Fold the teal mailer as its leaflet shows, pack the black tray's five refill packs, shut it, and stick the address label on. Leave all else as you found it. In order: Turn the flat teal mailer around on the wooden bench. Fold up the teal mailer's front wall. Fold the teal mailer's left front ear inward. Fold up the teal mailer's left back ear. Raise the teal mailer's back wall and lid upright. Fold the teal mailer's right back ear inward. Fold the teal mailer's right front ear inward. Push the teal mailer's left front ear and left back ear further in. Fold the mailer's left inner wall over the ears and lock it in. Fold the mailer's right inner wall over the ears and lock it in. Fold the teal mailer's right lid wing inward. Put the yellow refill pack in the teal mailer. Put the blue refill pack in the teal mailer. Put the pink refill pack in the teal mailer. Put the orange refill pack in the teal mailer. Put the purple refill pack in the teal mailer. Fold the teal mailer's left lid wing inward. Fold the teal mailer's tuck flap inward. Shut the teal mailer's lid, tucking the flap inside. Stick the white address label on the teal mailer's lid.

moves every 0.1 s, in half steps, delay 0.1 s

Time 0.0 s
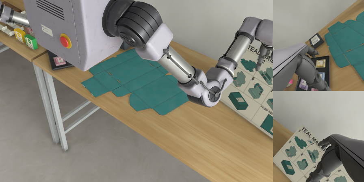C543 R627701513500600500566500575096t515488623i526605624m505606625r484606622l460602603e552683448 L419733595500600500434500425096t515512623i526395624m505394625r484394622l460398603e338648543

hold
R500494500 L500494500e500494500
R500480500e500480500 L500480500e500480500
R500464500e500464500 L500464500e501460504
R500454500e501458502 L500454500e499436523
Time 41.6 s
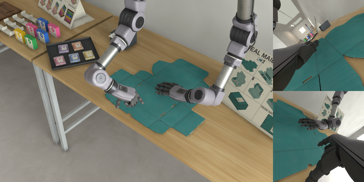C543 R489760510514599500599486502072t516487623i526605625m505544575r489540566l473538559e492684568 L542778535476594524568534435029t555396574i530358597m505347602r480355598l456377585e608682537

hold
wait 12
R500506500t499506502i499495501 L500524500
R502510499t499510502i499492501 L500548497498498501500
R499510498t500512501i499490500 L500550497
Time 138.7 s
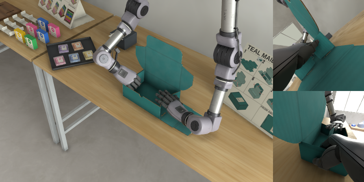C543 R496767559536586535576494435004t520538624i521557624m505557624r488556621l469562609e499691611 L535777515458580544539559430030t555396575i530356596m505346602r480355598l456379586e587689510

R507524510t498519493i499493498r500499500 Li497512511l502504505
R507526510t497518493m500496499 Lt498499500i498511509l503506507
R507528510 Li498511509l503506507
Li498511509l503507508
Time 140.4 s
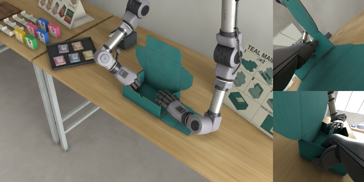C543 R495768558532589532577495437004t520538624i521557625m505556625r488556621l469562609e500691611 L535777514458580543539559429030t555396575i530356595m505346602r480355598l456378585e587690510

R508518511t499529486i499487494m500493497r500497499 Lt496498500i498511511l503510510
R508504511t500532483i499485493m500492496 Li498511512l503510510
R508496511t500533483 Lt498499500i498511512l503510510
R507490510r500496499 Li498510511l503510510
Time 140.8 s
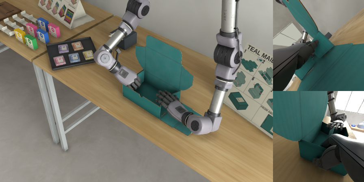C543 R496768559533588534577495436003t517538624i521557624m505556625r488556621l469562609e500691612 L535777514457580542539559429030t555396574i531355595m505346602r480355598l456379586e588690511

R507484510504502485500t503533483 Li497512513l503510510
R503480510495502479500t505533483 Li497512513l503509510
R500480510489502475500 Li497512513l503509510
R497484510489504475500 Li497512513l503508509
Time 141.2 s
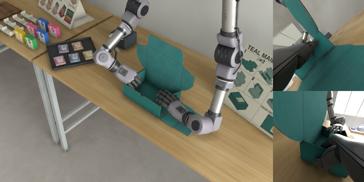C543 R497764559541586530577485438004t516537624i521557624m505555624r489554621l469562609e498691612 L535777514457580542539559429030t555396575i531355595m505346602r480355598l456377585e588690511

R495486511492506479500t506535482m500494497 Li497513513l503509510
R495490511494506482500 Li497513513l503509510
R496496508501506492500 Li497513513l503509510
R498504507514508505500t507535481i499484493m500495497 Lt499499499i497512512l503509510
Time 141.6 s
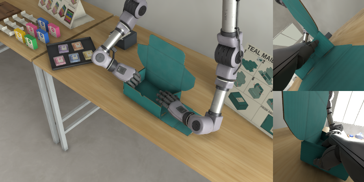C543 R497763559546585526576477439004t516537624i521557625m505555624r489553621l469562609e496691612 L535777514457580542539559429029t555396575i530357597m505346602r480355598l455377584e588690511

R501510504521508512500 Li497512512l503509510
R502514503523506515500 Lt499500499i497512512l503509510
R504508502517504510500t507533482m500492496 Lt498499500i497512512l504510510
R502502503510502503500 Lt499500500i497512512l504511511
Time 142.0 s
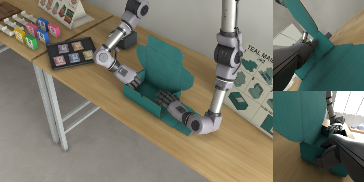C543 R496766559537586535576494435003t516539624i521557625m505556625r488555622l469562609e499691612 L535777514457580542539559429029t555396574i530357597m505346602r480355598l456379586e588690511

Li497512512l504510510
Li497512512l503509509
Rt508532484m500493497 Li497512512l503509509
R504502505t508528487i499487495m500494498 Lt498500501i497512512l503509509
R504506505t508525488i499488495m500495498r500497499 Lt497499501i497512512l503509509
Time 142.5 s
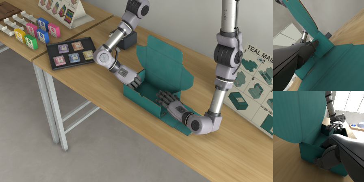C543 R496766559537586535576494435004t517538624i521557625m505557625r488555622l469562609e499691612 L535777514457580542539559429029t555396574i530357597m505346602r480355598l456379586e588690511

R504508505t507524489i499490496 Li497512512l503509509
R504508505t507522490m500496498r500498499 Lt499500500i497512512l503508509
R504512505t506521491i499491496 Li497511512l503508509
R505516506i499491497 Lt499500500i497511512l503508508
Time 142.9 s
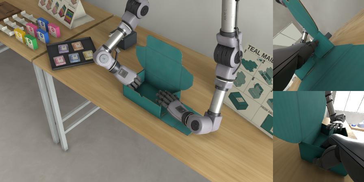C543 R496767559537586535576494435004t519538624i521557625m505557625r488555621l469562609e499691611 L535777515457580543539559429029t555396574i530357597m505346602r480355598l456378585e588689511

R505520506t505520492i499492497 Lt498499500i497512512l503509509
R506524508t498519492 Lt499500500i497511512l503508509
R506524508t497518493i499492497 Lt498499500i497511512l503508508
R506526508 Li497512513l503508509
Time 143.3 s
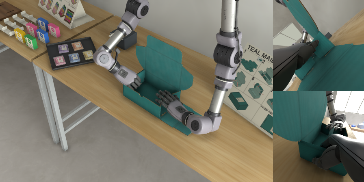C543 R496768559535588533577494436003t520538624i521557625m505557624r488555621l469562609e499691611 L535777515457580543539559429030t556396574i530355596m505346602r480355598l456377585e587689510

Li497512513l503509509
Li497513514l503508508
Li497514515l503508509
Li497513514l503508508
